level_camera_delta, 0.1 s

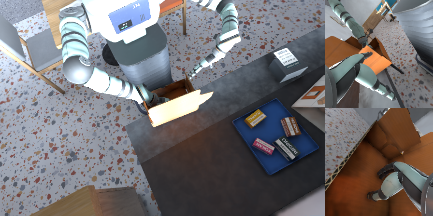R -88 888 366, 1 100 -9, 100 -1 1, 51, tips 12 7 104, 17 73 105, 4 68 105. L 113 803 524, -7 100 -4, 86 8 51, 81, tips 13 10 103, 23 -121 81, 5 -130 85. Base. Camera 1682, -11 92 38, 99 12 0

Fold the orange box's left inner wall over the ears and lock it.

R499512499500500501482t502511500i501492500m500501500 L495496491501502500500t500494501i497518516m499534519 B500500500
